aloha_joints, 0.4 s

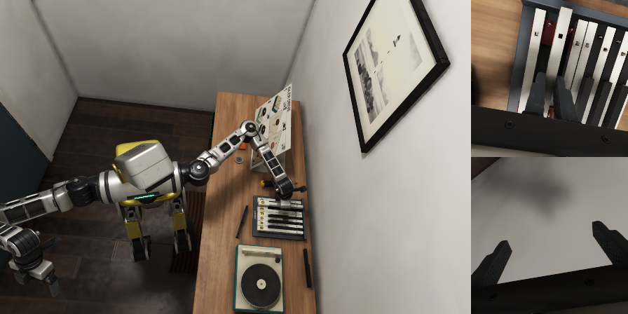R joints 111 77 -70 125 -86 111 -102, 357 -343 315, 40 -15 -91, 53 85 9, 110. L joints 85 127 -97 109 -104 70 59, 168 629 70, 8 25 -97, 96 -29 0, 12. Torso joints 385. Base. Camera 607 116 1404, -48 21 -85, 23 97 11
[1.491, 2.210, -1.700, 1.906, -1.821, 1.230, 1.035, 0.11, 1.937, 1.349, -1.215, 2.186, -1.504, 1.945, -1.772, 1.00, 0.385, 0.000, 0.000, 0.000]

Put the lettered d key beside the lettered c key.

[1.488, 2.194, -1.761, 1.892, -1.843, 1.171, 1.053, 0.00, 1.936, 1.349, -1.215, 2.187, -1.504, 1.944, -1.772, 1.00, 0.385, 0.000, 0.000, 0.000]
